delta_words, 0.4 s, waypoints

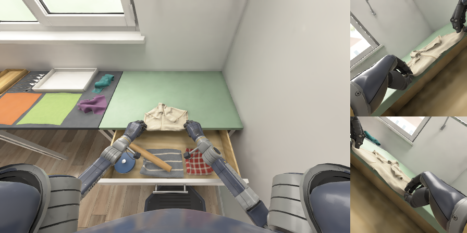R 70 623 356, -23 79 56, -29 -61 74, 5, tips 16 41 122, 21 60 125, 4 63 125, -13 58 121, -28 59 109. L -188 621 356, 23 79 56, -30 61 -73, 0, tips 16 -46 121, 21 -58 125, 4 -58 124, -12 -56 121, -28 -57 110. Base. Head 0 54. Camera 1427, 0 81 58, 100 0 0

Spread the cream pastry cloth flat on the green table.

R down 2 away 1 tipnear 5 tipright 2 close 5t501508498i499490497m500494499r500499500l501498500 L down 1 away 1 tipnear 5 tipleft 2t500494498i500510497m500503499r500500500l501502500
